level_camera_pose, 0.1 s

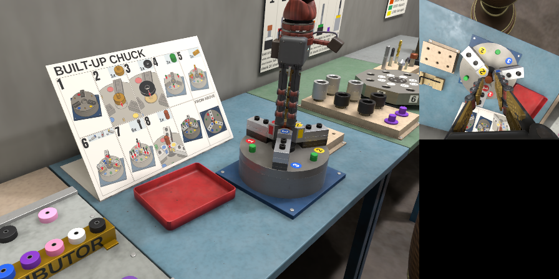R 180 335 755, 0 100 -1, -38 -1 -93, 29. Camera 507, 0 47 88, 100 -1 0
R545584439500600499462499407029

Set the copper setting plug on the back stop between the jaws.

R545574439500600499462499407069
